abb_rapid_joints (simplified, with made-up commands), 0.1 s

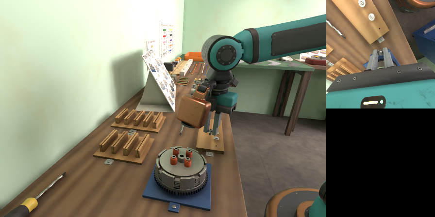R joints -23 -3 105 0 79 -51, 575 219 89, 0 -1 -100, -96 26 0, 16. Camera 532 744 371, 32 -86 -39, -93 -36 1
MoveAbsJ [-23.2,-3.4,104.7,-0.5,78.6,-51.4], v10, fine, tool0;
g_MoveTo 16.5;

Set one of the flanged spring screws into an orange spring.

MoveAbsJ [-25.3,-1.0,101.2,-0.1,79.9,-76.9], v200, fine, tool0;
g_MoveTo 0.0;
